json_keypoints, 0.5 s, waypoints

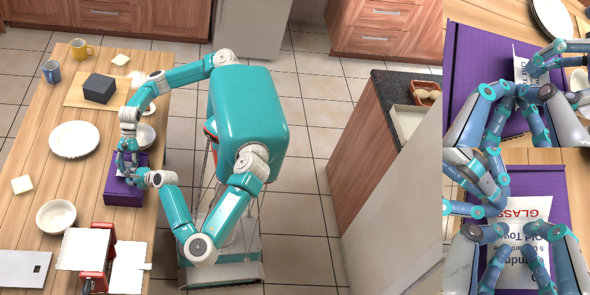R 464 73 995, 10 64 -77, 61 -65 -46, 23, tips 0 -20 124, 20 0 123, 0 17 122, -18 0 122. L 449 121 1007, 59 -54 -60, 41 -44 80, 0, tips 0 5 122, 8 0 123, 0 -7 123, -7 0 123. Base. Camera 374 1082 2329, -17 -63 -76, -98 14 11
{"right": {"points": [452.2, -3.5, 1086.5, 450.8, 86.8, 1004.6, 477.3, 58.7, 984.7], "thumb": [0.0, -20.1, 123.5], "index": [19.6, 0.0, 123.2], "middle": [0.0, 16.8, 122.0], "ring": [-17.5, 0.0, 122.4]}, "left": {"points": [378.3, 185.7, 1079.3, 452.9, 116.6, 1014.8, 444.7, 125.5, 998.9], "thumb": [0.0, 5.4, 121.5], "index": [7.9, 0.0, 123.0], "middle": [0.0, -7.1, 122.7], "ring": [-7.2, 0.0, 122.9]}, "base": [0.0, 0.0, 0.000]}

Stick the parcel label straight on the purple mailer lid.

{"right": {"points": [453.1, -2.4, 1081.3, 448.3, 91.1, 1001.6, 480.9, 56.6, 977.1], "thumb": [0.0, -20.2, 123.5], "index": [19.9, 0.0, 123.3], "middle": [0.0, 26.8, 126.0], "ring": [-23.6, 0.0, 124.4]}, "left": {"points": [379.8, 187.8, 1080.9, 454.3, 118.6, 1016.5, 446.1, 127.5, 1000.6], "thumb": [0.0, 6.5, 121.5], "index": [8.9, 0.0, 123.1], "middle": [0.0, -8.1, 122.7], "ring": [-8.3, 0.0, 122.9]}}
